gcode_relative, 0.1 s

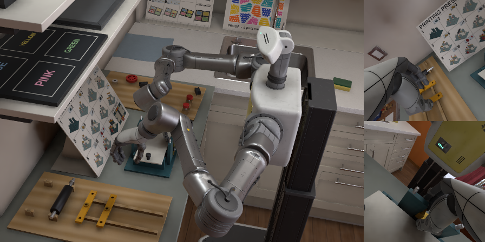R 404 44 82, -1 -2 -100, -99 -14 2, 28, tips 15 28 134, 24 73 135, 7 73 135, -11 73 131. L 497 339 213, 0 0 -100, -100 0 0, 34, tips 14 -25 134, 25 -76 136, 7 -75 135, -11 -76 132. Base. Camera 166 1439 1235, 12 -79 -60, -98 -19 6

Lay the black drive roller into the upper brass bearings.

T1 G91 G1 X-0.1 Y-0.2 Z3.6 A0.0 B0.0 C0.0 S28.3
